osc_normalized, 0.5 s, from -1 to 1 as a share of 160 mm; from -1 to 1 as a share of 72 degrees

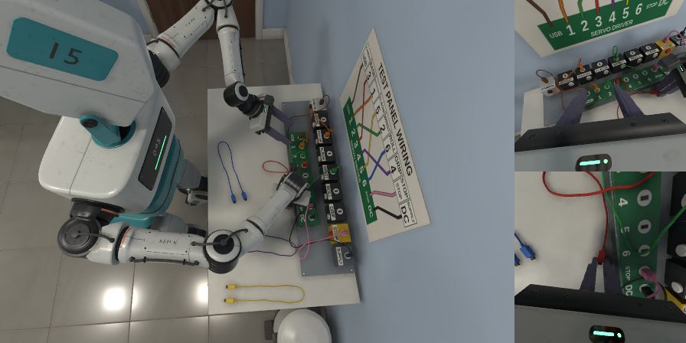R 520 10 15, 0 0 -100, 100 -8 0, 15. L 485 240 173, 70 0 -71, 0 -100 0, 65. Base. Camera 446 -267 1069, -5 35 -93, 99 16 1

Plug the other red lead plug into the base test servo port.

[-0.012, 0.006, 0.162, 0.105, 0.024, 0.021, 1.00, -0.058, -0.316, 0.000, -0.026, -0.006, 0.039, -0.02, 0.000, 0.000, 0.000]
